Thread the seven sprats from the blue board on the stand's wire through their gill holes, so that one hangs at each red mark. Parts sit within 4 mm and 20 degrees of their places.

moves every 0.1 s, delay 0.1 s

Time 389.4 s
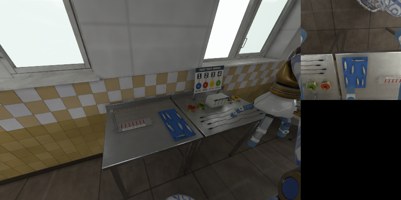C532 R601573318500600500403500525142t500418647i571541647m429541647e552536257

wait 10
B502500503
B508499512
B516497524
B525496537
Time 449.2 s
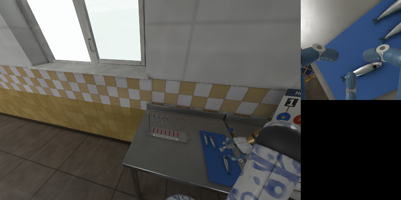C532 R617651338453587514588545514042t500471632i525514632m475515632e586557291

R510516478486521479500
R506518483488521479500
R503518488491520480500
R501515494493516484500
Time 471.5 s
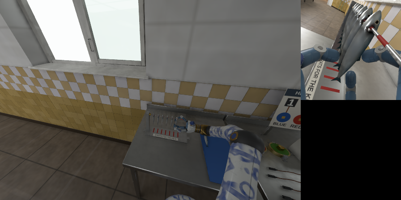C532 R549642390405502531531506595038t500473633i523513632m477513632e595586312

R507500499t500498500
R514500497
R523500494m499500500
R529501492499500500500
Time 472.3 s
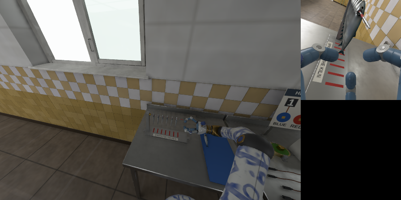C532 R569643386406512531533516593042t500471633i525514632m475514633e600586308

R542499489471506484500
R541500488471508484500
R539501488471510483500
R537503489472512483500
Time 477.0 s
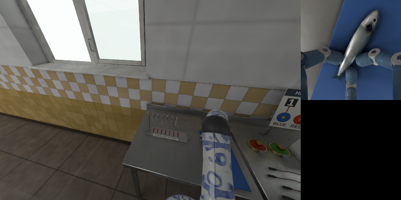C532 R613673371500600500594500466019t500479631i513509631m487508630e564572318

R500483500t500506498m502496499
R500479500i497495498
R500479500
R500485500
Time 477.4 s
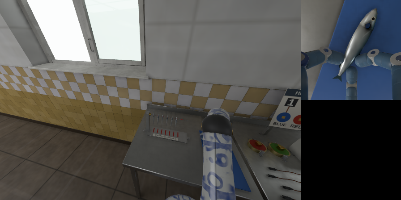C532 R613667371500600500594500466017t500480632i512509631m488509631e563569316

R500492500
hold
Ri498494498m502495498
hold
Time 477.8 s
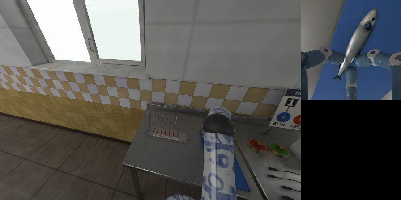C532 R613663371500600500594500466017t500480632i512509631m488508631e563567315

R500497500501497502500
R500492500502493507500
R499485500505487513500
R496480501508481518500
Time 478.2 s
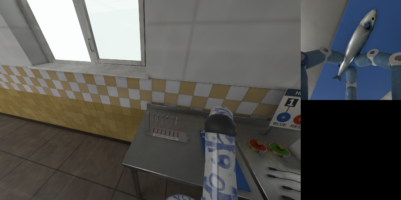C532 R613662371496600501595504470017t500480632i512508631m488508631e565567314

R492477503511477521500
R489477505514477523500t500506497i499494498m501496499
R485479506516477523500
R483482506518478522500t500505497i496496496m504497497
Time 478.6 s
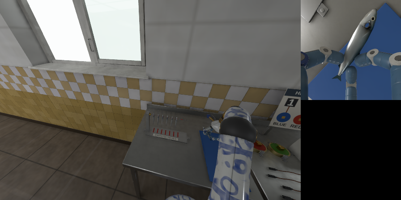C532 R609653372467594510594533502017t500480632i512508632m488508631e577567309

R481484507520479522500
R480486507521480522500
R479488507523481521500
R477490508525483520500i498496498m502496498
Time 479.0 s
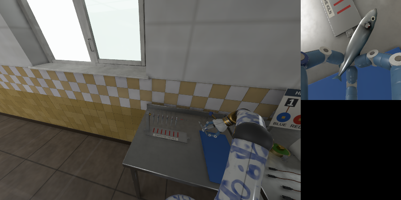C532 R600646376437575518575553540016t500480632i511509631m489508631e588571306

R476492508526485520500
R476493508527487520500
R476494509529489519500e515521502
R475496509529491519500
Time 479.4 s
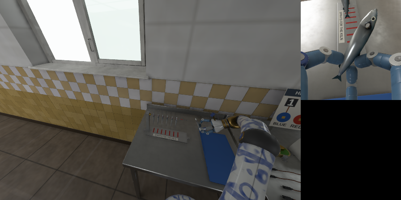C532 R590641379415547524548549573016t500480632i511509630m489508631e596578305

R476498508529493519500
R479500506529495518500
R483501505525498515500
R488502504518499511500
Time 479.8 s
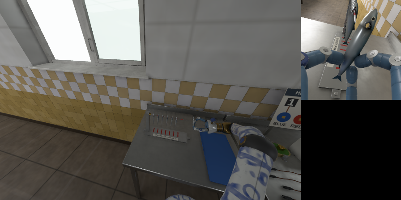C532 R579639382404512527529523593016t500480632i511509630m489508631e602588307

R493501502511500507500
hold
hold
hold
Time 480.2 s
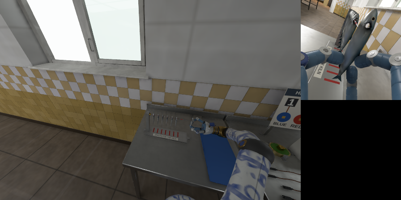C532 R576638384404497527527508596016t500480632i511509630m489508631e604594307

hold
R496506500
R492511501
R489509503
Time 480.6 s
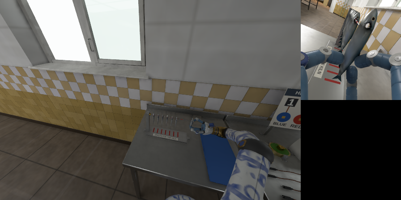C532 R575640384404497528527509596016t500480632i511509630m489508631e604594308

R489503503
R489500502
R488500502
R485500504
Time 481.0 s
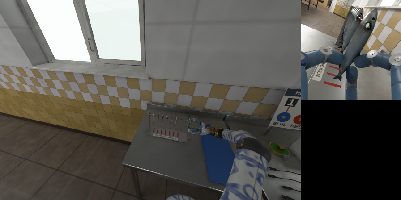C532 R570642385404497528527509596016t500480632i511509630m489508631e603594309

R482500505
R476499506
R473499506
R480499504
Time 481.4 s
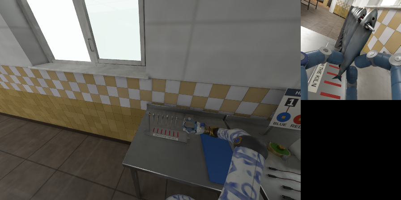C532 R562642387404497527527509596016t500480632i511509630m489508631e600592310

hold
R500500500
hold
hold
R500501500
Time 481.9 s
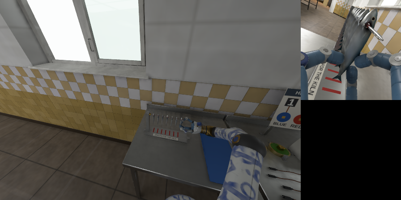C532 R558642388404497527527509596016t500480632i511509630m489508631e599591311

R501501500t500504498i498497498m502498498
R501501500t500501499i499499499m501499499
Rt500499500i501500500m499500500
Rt500499500i502501500m499500500
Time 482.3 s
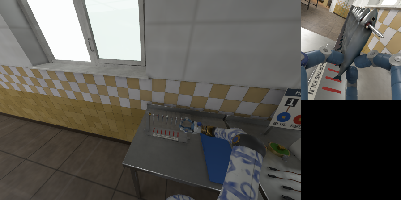C532 R559642388404497527527509596017t500479632i511509630m489509631e599591311

Rt500498500m498501500
Rt500498500i503501500m497501500
Rt500494501i507503501m492504501
Rt500494500i509504501m491504501
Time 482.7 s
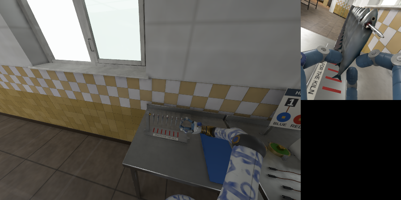C532 R559642388404497528527509596022t500476632i513510630m486510631e599591311

Rt500497500i508503502m492503501
hold
Rt500501500i503500501
hold
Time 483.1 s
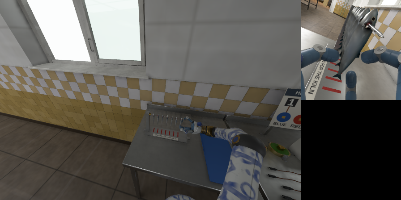C532 R559642388404497528527509596037t500473633i522513632m477513632e599591311

R501500500t500499500i503501500m498501500
R509500498t500494501i506503501m494503501
R520500495m495503501
R535499491m496502501
R545499489m498501501
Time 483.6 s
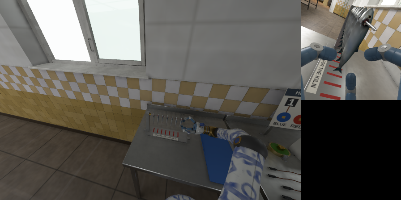C532 R564642386404497528527509596048t500467633i527516633m473516633e600592310

R548499488
R545501489
R536500491
R524500494
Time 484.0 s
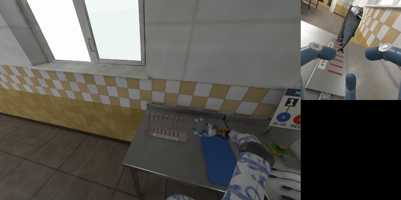C532 R584642382404497528527509596050t500467634i528516633m472517634e607598307

R511500497
hold
hold
hold
